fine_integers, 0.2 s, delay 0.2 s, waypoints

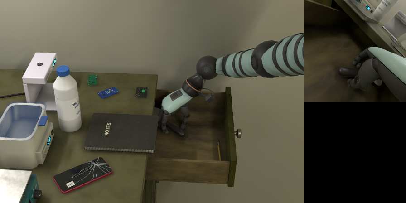R 362 -430 753, 0 0 -100, 94 34 0, 44, tips 15 16 124, 23 75 125, 5 75 125, -11 40 66, -27 38 59. Camera 321 820 1774, 7 -80 -59, -100 -8 -1
36171,-42978,75346,-18112,-25663,-88,4443,1527,1559,12432,2299,7484,12549,500,7519,12512,-1132,4026,6604,-2703,3752,5913

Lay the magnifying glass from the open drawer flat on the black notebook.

36072,-42912,74945,-18114,-25654,-99,3013,1560,2684,12337,2301,7003,12446,500,7006,12411,-1132,4026,6304,-2703,3752,5614
